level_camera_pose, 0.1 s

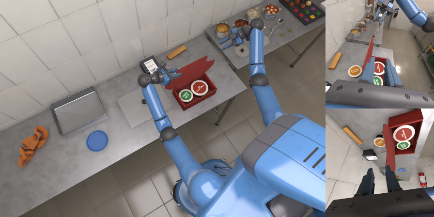R 342 1143 898, -69 72 -4, 31 24 -92, 30. L 58 1116 691, 78 42 46, 50 1 -86, 26. Base. Camera 1496, -2 92 39, 100 2 0
R586786475431572496531524408030 L514779423578542546550501414026 B500500500

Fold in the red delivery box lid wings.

R586791474 L514784423
